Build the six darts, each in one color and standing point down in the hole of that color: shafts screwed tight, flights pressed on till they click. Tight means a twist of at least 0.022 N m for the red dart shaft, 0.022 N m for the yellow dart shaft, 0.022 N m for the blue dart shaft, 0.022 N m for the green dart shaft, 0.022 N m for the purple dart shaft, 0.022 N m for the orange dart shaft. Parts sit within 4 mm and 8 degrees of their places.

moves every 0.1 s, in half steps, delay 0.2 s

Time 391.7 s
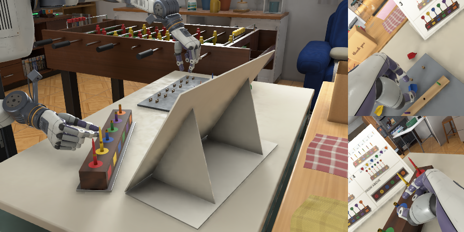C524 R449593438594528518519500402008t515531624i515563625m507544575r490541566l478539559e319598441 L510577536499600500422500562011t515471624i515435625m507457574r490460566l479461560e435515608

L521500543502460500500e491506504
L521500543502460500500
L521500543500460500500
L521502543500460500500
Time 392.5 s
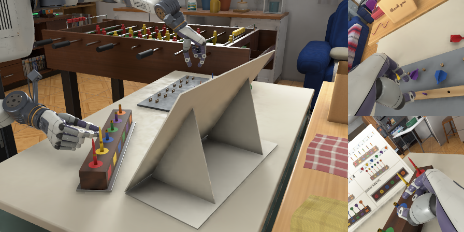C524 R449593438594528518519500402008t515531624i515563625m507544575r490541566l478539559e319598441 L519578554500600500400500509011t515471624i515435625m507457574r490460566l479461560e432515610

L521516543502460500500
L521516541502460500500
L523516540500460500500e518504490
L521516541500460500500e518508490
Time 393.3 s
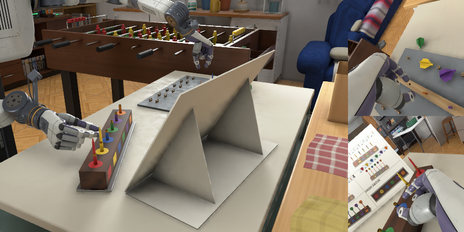C524 R449593438594528518519500402008t515531624i515563625m507544575r490541566l478539559e319598441 L528584571500600499412500453011t515471624i515435625m507457574r490460566l479461560e438516607

L521518543500460500500
L521518543500460500500
L521516541502460500500
L521516541502460502500
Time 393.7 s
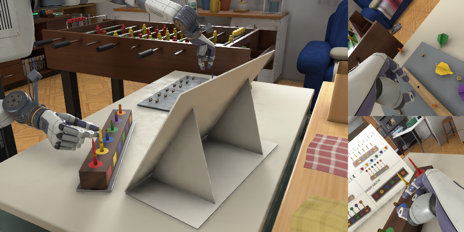C524 R449592438594528518519500402008t515531624i515563625m507544575r490541566l478539559e319598441 L532588580500600499429499430011t515471624i515435625m507457574r490460566l479461560e444515603

L523516540500460500500
L521518543500462500500
L521518543502462500500
L518514539502464500500
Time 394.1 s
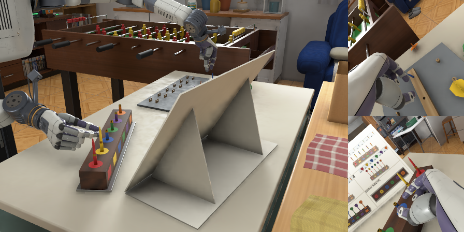C524 R449593438594528518519500402008t515531624i515563625m507544575r490541566l478539559e319598441 L537591589500600499452499413011t515471624i515435625m507457574r490460566l479461560e451515599

L517512533500468500500
L513510524500476500500
L507506515500484500500
L504502507
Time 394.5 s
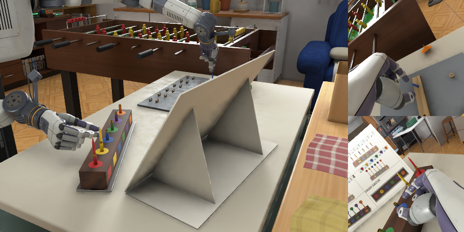C524 R449593438594528518519500402008t515531624i515563625m507544575r490541566l478539559e319598441 L540595596500600499474499403011t515471624i515435625m507457574r490460566l479461560e458516593

L500500502
hold
hold
L500506500
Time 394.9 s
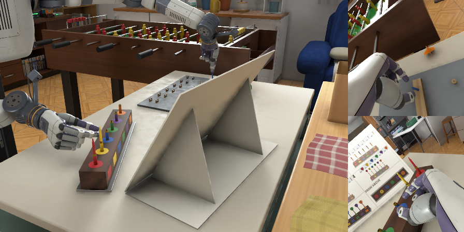C524 R449593438594528518519500402008t515531624i515563625m507544575r490541566l478539559e319598441 L541595598500600499479499402011t515471624i515435625m507457574r490460566l479461560e460516591

L498514500502500502500
L498524502
L500528502
L500526500
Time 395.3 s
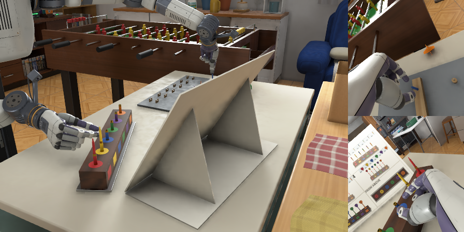C524 R449592438594528518519500402008t515531624i515563625m507544575r490541566l478539559e319598441 L541597598500600500479500402011t515471624i515435625m507457574r490460566l479461560e460516590

L500520498
L500512500
L498506502
hold
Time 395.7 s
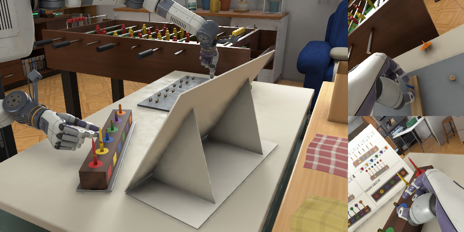C524 R449593438594528518519500402008t515531624i515563625m507544575r490541566l478539559e319598441 L541602598500600500479500402011t515471624i515435625m507457574r490460566l479461560e462517588

L500502500
hold
hold
Lt500495500i500504500
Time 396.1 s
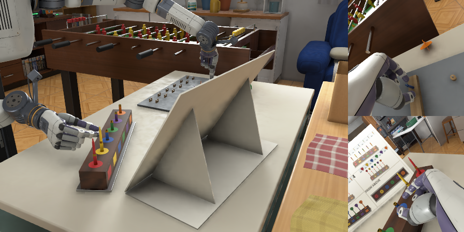C524 R449593438594528518519500402008t515531624i515563625m507544575r490541566l478539559e319598441 L541602598500600500479500402011t515471624i515435625m507457574r490460566l479461560e462517588

hold
Lt500495500
Lt500495500i501504500
Lt500495500i501504500
Lt500495500i501504500
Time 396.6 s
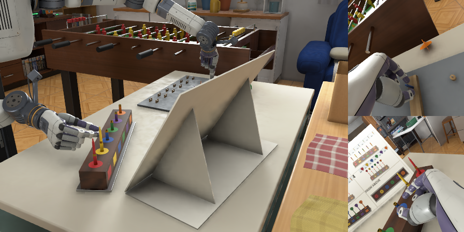C524 R449593438594528518519500402008t515531624i515563625m507544575r490541566l478539559e319598441 L541602598500600500479500402004t515467625i515438625m507457574r490460566l479461560e462517588

Lt500495500i500504500
Lt500495500i500504500
Lt500500499i500504500
Lt500495498i500503498r500500499l500500499
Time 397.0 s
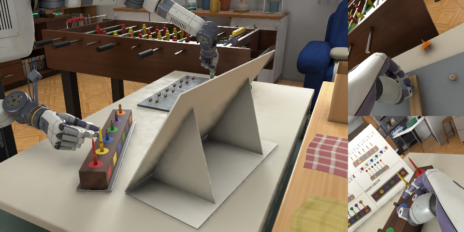C524 R449593438594528518519500402008t515531624i515563625m507544575r490541566l478539559e319598441 L541602598500600500479500402000t515462625i516442625m507456574r490460566l479461560e462517588

Lt501492497i501507497m500500497r500500497l501500497
L500500500t501490497i501505497
Lt501492497m500500497r500500497
L500496500t501493498i501506498m500500497r500500497l500500497
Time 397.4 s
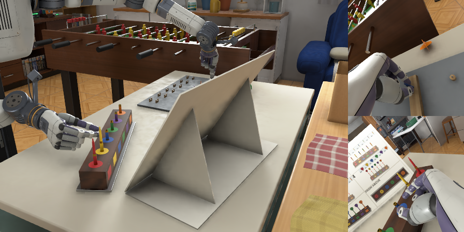C524 R449593438594528518519500402008t515531624i515563625m507544575r490541566l478539559e319598441 L541602598500600500479500402000t515461624i516444625m507456574r490460565l479461559e462517588

L500490500m500500497
L500480500m500500497r500500497
L500472500m500500497r500499497l500499498
L500472500
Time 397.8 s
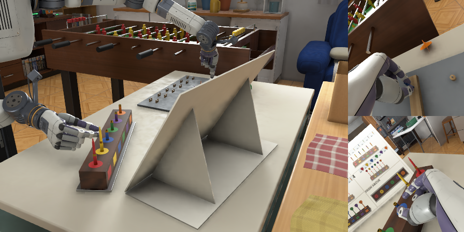C524 R449593438594528518519500402008t515531624i515563625m507544575r490541566l478539559e319598441 L541602598500600500479500402000t515460624i516443625m507456569r490460561l479461555e462517588

L500476500m500500497
L500484500r499499499l500499499
hold
hold
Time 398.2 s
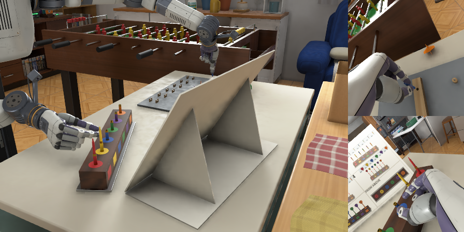C524 R449593438594528518519500402008t515531624i515563625m507544575r490541566l478539559e319598441 L541596598500600500479500402000t515460624i516443625m507456566r490459559l479460553e460516590

Lm500499499r500499499l500499499
hold
L494498491500502500500
L487494478500506500500
L477488458500510500500
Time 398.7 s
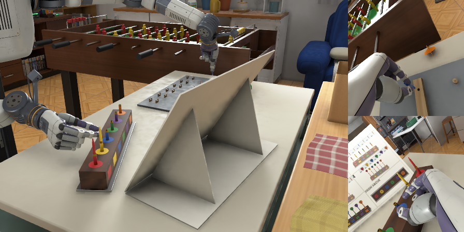C524 R449593438594528518519500402008t515531624i515563625m507544575r490541566l478539559e319598441 L541595598500600500479500402000t515460624i516443625m507455564r490458557l478458552e460516590

L467482439500514500500
L459476423500518500500
L453474412500520500500
L450474406500522500500
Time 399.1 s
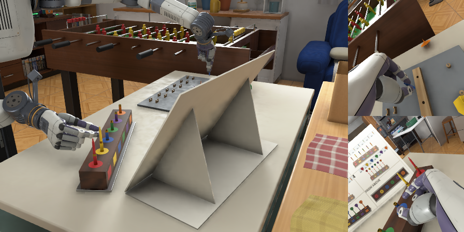C524 R449593438594528518519500402008t515531624i515563625m507544575r490541566l478539559e319598441 L535592588500600501471501404000t515460624i516443625m507455564r490458557l478458552e457515594

L450474406498522500500
L450476406498522500500
L450480408500522502500
L448486407500524502500
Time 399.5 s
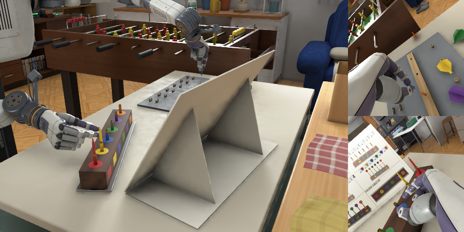C524 R449593438594528518519500402008t515531624i515563625m507544575r490541566l478539559e319598441 L527587571501600501458501409000t515460624i516443625m507455564r490458557l478458552e453515597

L450490404498524502500
L450496404498522500500
L450500406500522500500
Re500498500 L448502405500522502500e536496466
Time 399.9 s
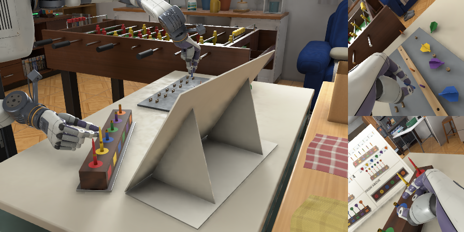C524 R449593438594528518519500402008t515531624i515563625m507544575r490541566l478539559e319598441 L515584549500600501442501418000t515460624i516443625m507455564r490458557l478458552e454515596

L450500406498522502500
L451498404498524500500
L448502405500524502500
L448500405500522502500e550498435
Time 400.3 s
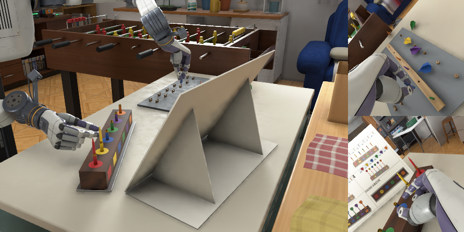C524 R449593438594528518519500402008t515531624i515563625m507544575r490541566l478539559e319598441 L504584529501600500430501429000t515460624i516443625m507455564r490458557l478458552e461514589

L450500406500522500500e549494429
L450500406498522500500e547494423
L448502407498522500500
L450500404500522500500
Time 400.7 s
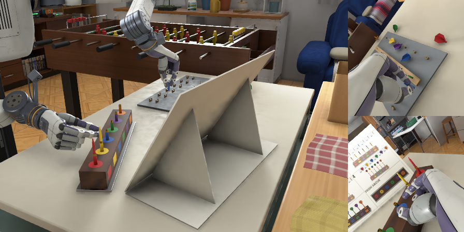C524 R449593438594528518519500402008t515531624i515563625m507544575r490541566l478539559e319598441 L494584510501600501419501441000t515460624i516443625m507455564r490458557l478458552e471514576

L448500405500524502500
L450500404500524502500e530502400
L450500406500522500500e526498399
L450500404498522500500e518500398
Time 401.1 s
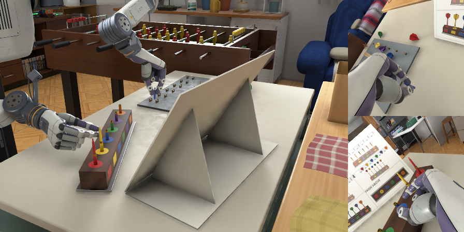C524 R449593438594528518519500402008t515531624i515563625m507544575r490541566l478539559e319598441 L483584490500600501411500455000t515460624i516443625m507455564r490458557l478458552e480514558

L448500405498524500500e509506396
L448500405500524500500e506506399
L448502407500522502500e497506398
L450500406500522502500e492502404
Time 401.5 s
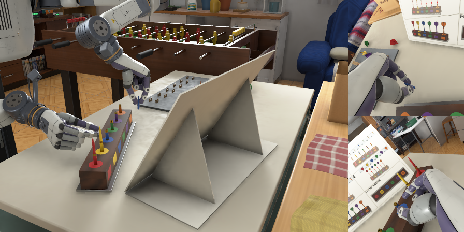C524 R449592438594528518519500402008t515531624i515563625m507544575r490541566l478539559e320598441 L472584470501600500404501471000t515460624i516443625m507455564r490458557l478458552e484515536

L450500406498522500500
L454500416498520500500
L460500427498518500500
L471500447500514500500
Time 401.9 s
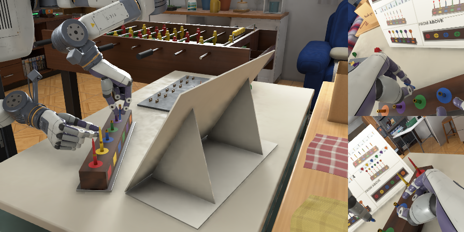C524 R449592438594528518519500402008t515531624i515563625m507544575r490541566l478539559e319598441 L463584453500600501401500484000t515460624i516443625m507455564r490458557l478458552e482516515

L481500467500510500500
L491500486
hold
hold
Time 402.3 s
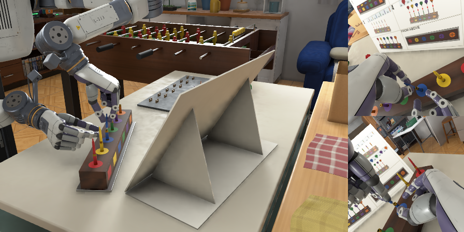C524 R449593438594528518519500402008t515531624i515563625m507544575r490541566l478539559e319598441 L456584441500600501400500495000t515460624i516443625m507455564r490458557l478458552e479517504

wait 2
R504502501i500499500 L502500500
R511502502t501505499i501495499m500500498r500500499l500501499 Le500492498
R517502503t501500500i500499500m499500500r500499500l501500500 L504504499498500500500
R519504504 L502506500
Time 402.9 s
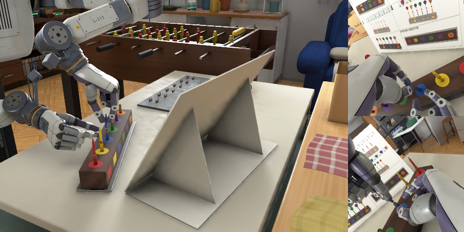C524 R449593438594528518519500402008t515531624i515563625m507544575r490541566l478539559e320598441 L456584440500600500400500495000t515460624i516443625m507455564r490458557l478458552e479517503

R519506504t500498501m500500501r500500501 L500506502
R519506504 L498506500
R515504501
R510504500i500501500
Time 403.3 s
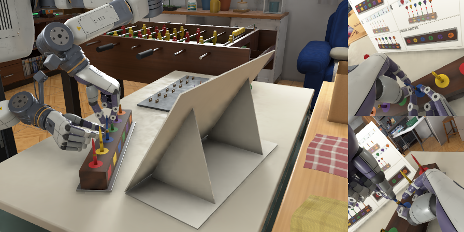C524 R453593439594528518519500402007t516531624i516562625m506544574r490540566l479539559e323599442 L457585440500600499400500495000t515460624i516443625m507455564r490458557l478458552e479517504

hold
R502502502
hold
hold
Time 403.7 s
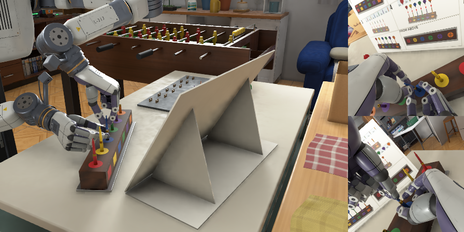C524 R455594439594528518519500402007t515531625i516562625m506544574r490540566l479539559e325599443 L457585440500600499400500495000t515460624i516443625m507455564r490458557l478458552e479517503

Rt499506500i500496500
hold
Rt500506499i500496500
Rt500506499i500495500
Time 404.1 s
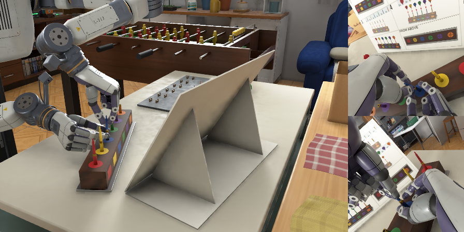C524 R455594439594528518519500402004t515533625i516561625m506544574r490540566l479539559e325599443 L457585440500600499400500495000t515460624i516443625m507455564r490458557l478458552e479517503

Rt500501499
Ri500495500
Rt500502499i500498499 Lt499494498
Rt501508498i501495498m500500498r500500498l500501499
